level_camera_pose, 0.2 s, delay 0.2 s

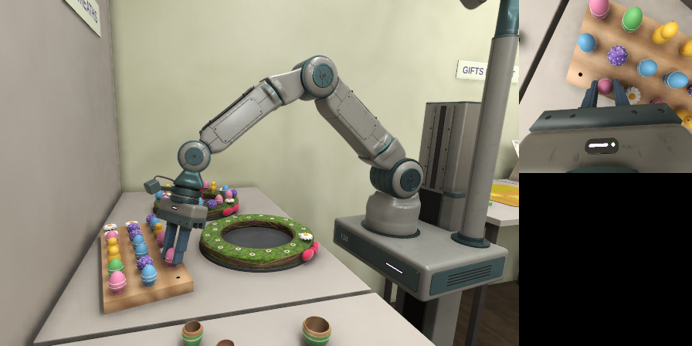R -183 311 607, -18 95 -25, -82 0 58, 27. Base. Camera 358, 1 19 98, 100 -3 0
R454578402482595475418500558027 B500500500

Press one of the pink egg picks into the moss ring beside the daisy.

R457563404484595474415500553014
